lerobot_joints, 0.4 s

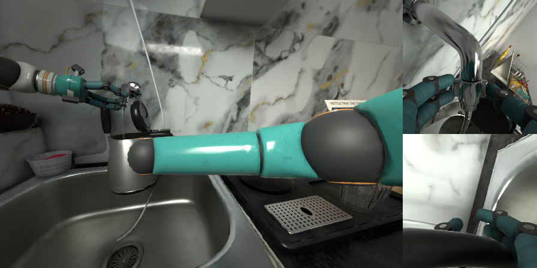R joints 71 16 -67 69 -10 -78 -109, 682 -27 70, 92 -22 -32, -38 -29 -88, 21, tips 0 -17 144, 12 16 146, -12 25 147. L joints 106 47 -127 46 -136 -61 11, 701 132 262, 35 -91 -22, -78 -41 48, 38, tips 0 28 145, 12 -27 146, -12 -27 146. Torso joints 476. Base. Head -13 12. Camera 200 -21 243, 95 -22 -21, -22 -97 0
{"right_j1.pos": 71.2, "right_j2.pos": 15.5, "right_j3.pos": -67.3, "right_j4.pos": 69.3, "right_j5.pos": -10.2, "right_j6.pos": -77.7, "right_j7.pos": -109.5, "right_grip.pos": 17, "right_thumb_x.pos": 0.0, "right_thumb_y.pos": -17.4, "right_thumb_z.pos": 144.0, "right_index_x.pos": 11.5, "right_index_y.pos": 16.3, "right_index_z.pos": 145.6, "right_middle_x.pos": -11.5, "right_middle_y.pos": 24.9, "right_middle_z.pos": 146.7, "left_j1.pos": 105.9, "left_j2.pos": 47.3, "left_j3.pos": -127.0, "left_j4.pos": 45.7, "left_j5.pos": -135.9, "left_j6.pos": -61.0, "left_j7.pos": 11.1, "left_grip.pos": 30, "left_thumb_x.pos": 0.0, "left_thumb_y.pos": 28.0, "left_thumb_z.pos": 145.3, "left_index_x.pos": 11.5, "left_index_y.pos": -27.3, "left_index_z.pos": 146.5, "left_middle_x.pos": -11.5, "left_middle_y.pos": -27.2, "left_middle_z.pos": 146.4, "t1.pos": 476.2, "forward.pos": 0.0, "left.pos": 0.0, "turn_left.pos": 0.0, "pan.pos": -12.9, "tilt.pos": 12.1}

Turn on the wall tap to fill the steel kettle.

{"right_j1.pos": 70.9, "right_j2.pos": 15.9, "right_j3.pos": -66.5, "right_j4.pos": 70.2, "right_j5.pos": -9.4, "right_j6.pos": -77.4, "right_j7.pos": -109.0, "right_grip.pos": 4, "right_thumb_x.pos": 0.0, "right_thumb_y.pos": -17.0, "right_thumb_z.pos": 143.6, "right_index_x.pos": 11.5, "right_index_y.pos": 15.7, "right_index_z.pos": 145.0, "right_middle_x.pos": -11.5, "right_middle_y.pos": 16.4, "right_middle_z.pos": 145.2, "left_j1.pos": 105.8, "left_j2.pos": 47.4, "left_j3.pos": -126.9, "left_j4.pos": 45.6, "left_j5.pos": -135.8, "left_j6.pos": -61.0, "left_j7.pos": 10.9, "left_grip.pos": 18, "left_thumb_x.pos": 0.0, "left_thumb_y.pos": 7.6, "left_thumb_z.pos": 138.3, "left_index_x.pos": 11.5, "left_index_y.pos": -11.9, "left_index_z.pos": 141.8, "left_middle_x.pos": -11.5, "left_middle_y.pos": -11.9, "left_middle_z.pos": 141.8, "t1.pos": 476.8, "forward.pos": 0.0, "left.pos": 0.0, "turn_left.pos": 0.0, "pan.pos": -12.9, "tilt.pos": 12.1}
